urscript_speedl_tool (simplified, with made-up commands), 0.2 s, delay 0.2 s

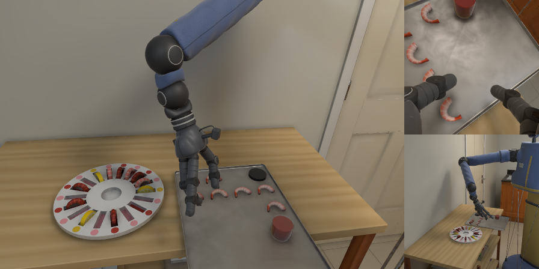R 34 477 551, 37 88 -29, -44 -11 -89, 96, tips 0 -35 175, 15 124 157, -15 43 178. Base. Camera 567, 2 49 87, 100 -3 0

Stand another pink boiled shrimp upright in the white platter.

speedl(in_tool([0.118, -0.159, 0.085, -0.75, 0.55, 0.68]), a=5)
rq_move(94)
set_thumb([0.000, 0.000, 0.000])
set_index([0.000, 0.000, 0.000])
set_middle([0.000, 0.000, 0.000])
set_base([0.000, 0.000, 0.00])
